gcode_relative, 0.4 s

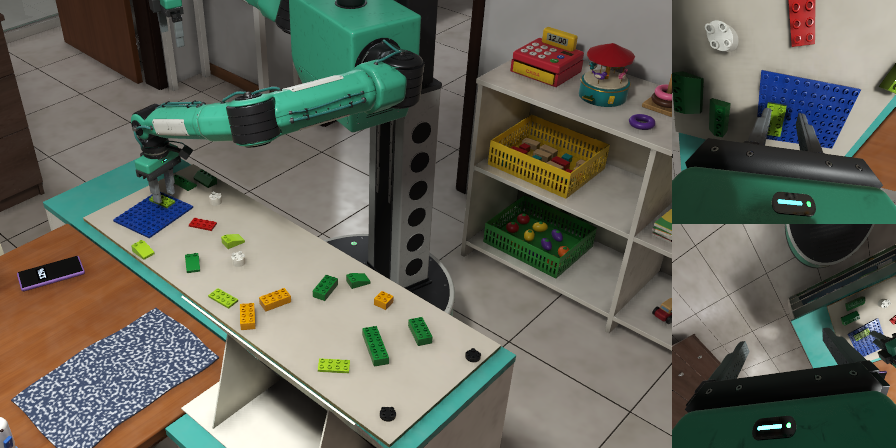R 403 -374 324, -1 0 -100, 0 100 0, 110. L 593 -37 60, -1 1 -100, 91 42 -1, 38. Base. Camera 1081 1678 1224, -40 -70 -59, -86 51 -1

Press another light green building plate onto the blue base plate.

T1 G91 G1 X-0.2 Y0.4 Z0.2
T2 G91 G1 X3.3 Y102.7 Z4.3 A0.1 B-0.1 C-1.1 S37.7
